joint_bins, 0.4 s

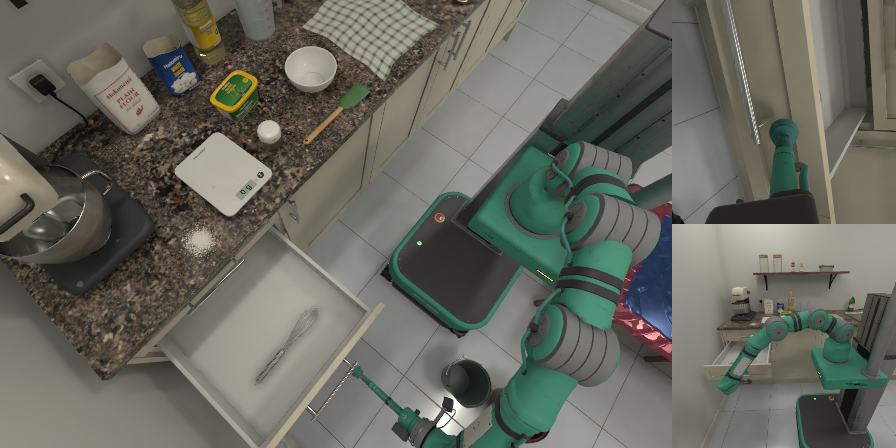R joints -15 62 26 54 -86 90 26, 680 -102 87, 0 -87 -50, 0 -50 87, 40. Torso joints 527. Camera 668 -186 1074, -27 -23 -94, -65 76 0

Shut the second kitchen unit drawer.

130 127 129 129 127 126 129 255 128
